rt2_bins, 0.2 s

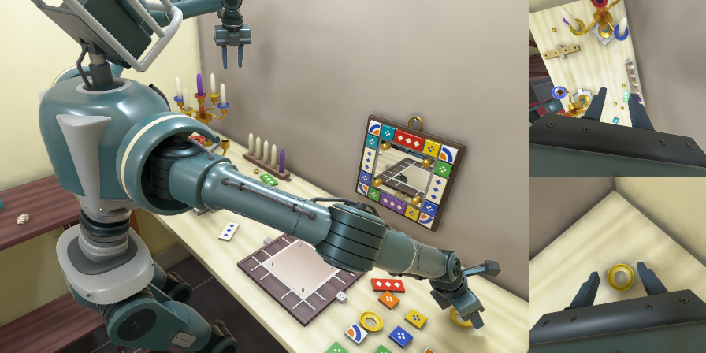R 506 -645 38, 51 -29 -81, -49 -87 0, 67. L 522 237 419, 10 19 -98, 89 -45 1, 39. Base. Camera -180 -712 707, 57 63 -53, 75 -66 1

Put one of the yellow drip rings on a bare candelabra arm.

0 127 128 119 128 128 128 100 128 128 128 128 128 128 164 128 128 128
